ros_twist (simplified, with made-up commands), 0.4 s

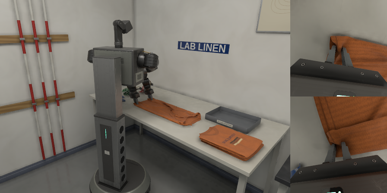R 400 34 17, 20 -15 -97, -40 -92 6, 20. L 584 -44 18, 27 -17 -95, -41 -91 5, 20. Base. Camera -1283 -848 736, 86 40 -32, 43 -90 1

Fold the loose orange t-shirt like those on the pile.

right_twist: {linear: {x: -0.006, y: -0.015, z: 0.001}, angular: {x: 0.00, y: 0.00, z: 0.00}}
right_gripper: {position: 0.007}
left_twist: {linear: {x: -0.006, y: -0.014, z: -0.001}, angular: {x: 0.01, y: 0.01, z: 0.00}}
left_gripper: {position: 0.007}
cmd_vel: {linear: {x: 0.000, y: 0.000}, angular: {z: 0.000}}
